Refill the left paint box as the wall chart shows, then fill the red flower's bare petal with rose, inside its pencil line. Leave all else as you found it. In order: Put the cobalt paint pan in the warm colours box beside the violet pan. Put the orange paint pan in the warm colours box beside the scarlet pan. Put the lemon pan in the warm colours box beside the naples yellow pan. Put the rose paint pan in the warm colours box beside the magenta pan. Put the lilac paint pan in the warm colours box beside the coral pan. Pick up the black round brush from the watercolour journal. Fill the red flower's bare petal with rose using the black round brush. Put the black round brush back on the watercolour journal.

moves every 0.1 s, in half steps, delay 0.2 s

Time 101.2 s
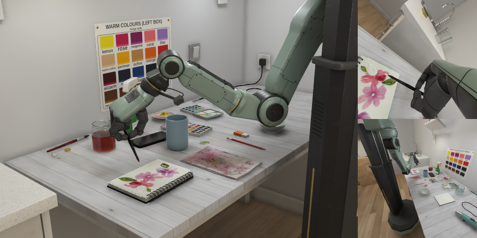C518 R460611530484593532412501453000t522543628i525564631m508553582r486549573e569591550

R504522486498498501500
hold
hold
hold
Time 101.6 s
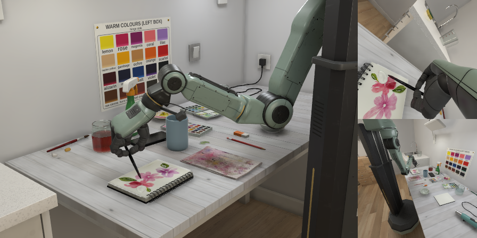C518 R461617525484594531412500452000t522543628i525564631m508553582r486549573e571592550

R497524506
R492546511
R496540509
R499520503498500501500
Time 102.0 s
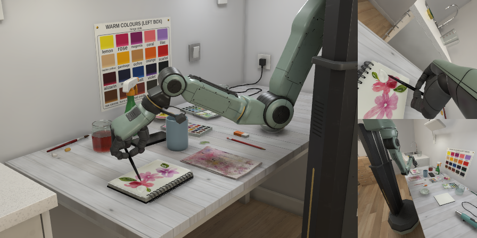C518 R460622526484594531412501452000t522543628i525564631m508553582r486549573e572593550

R502508492
R503502485
R505500493
R503500505
